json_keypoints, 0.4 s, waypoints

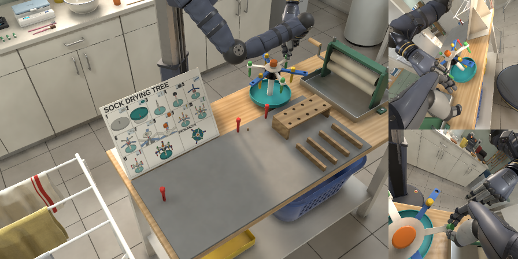R 452 30 1041, 5 -10 -99, -52 85 -11, 12, tips 15 32 124, 24 59 125, 7 59 125, -10 43 56, -22 42 51. L 404 159 1061, 0 0 -100, -20 98 0, 35, tips 15 -22 124, 23 -72 125, 6 -72 125, -10 -40 66, -21 -39 60. Base. Camera 685 -1387 1984, -32 63 -71, 91 41 -5
{"right": {"points": [445.8, 41.8, 1160.3, 459.8, 16.8, 1042.7, 443.4, 43.9, 1039.3], "thumb": [15.3, 32.4, 123.7], "index": [23.7, 59.2, 125.3], "middle": [6.7, 59.2, 124.9], "ring": [-10.4, 43.1, 55.7], "little": [-21.9, 41.7, 50.8]}, "left": {"points": [404.4, 158.7, 1181.2, 399.0, 185.6, 1061.1, 409.8, 131.5, 1061.2], "thumb": [14.8, -21.7, 124.2], "index": [23.4, -71.6, 125.4], "middle": [5.8, -72.0, 125.3], "ring": [-9.8, -40.0, 65.8], "little": [-21.1, -38.8, 59.7]}, "base": [0.0, 0.0, 0.000]}

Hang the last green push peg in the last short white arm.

{"right": {"points": [446.3, 42.3, 1161.2, 457.6, 21.9, 1043.1, 447.3, 38.9, 1040.9], "thumb": [15.3, 33.4, 123.7], "index": [23.7, 58.2, 125.3], "middle": [6.7, 58.2, 124.9], "ring": [-10.7, 43.5, 55.4], "little": [-21.5, 41.7, 50.8]}, "left": {"points": [404.5, 158.8, 1181.5, 399.1, 185.6, 1061.5, 409.9, 131.6, 1061.6], "thumb": [14.5, -21.4, 124.2], "index": [23.4, -71.8, 125.4], "ring": [-9.8, -40.0, 65.6], "little": [-20.9, -38.7, 59.8]}, "base": [0.0, -0.1, 0.000]}
